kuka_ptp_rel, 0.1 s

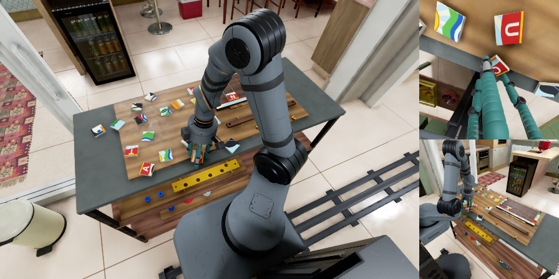R joints 51 -74 22 136 22 27 -74, 377 34 32, -7 18 -98, 89 -44 -14, 59. Torso joints 777. Base. Camera 6 141 720, 52 -22 -82, -39 -92 0

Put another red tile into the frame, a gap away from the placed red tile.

PTP_REL {A1 -0.40, A2 0.55, A3 -0.90, A4 0.00, A5 -1.25, A6 0.95, A7 0.69}
GRIP(50.9)
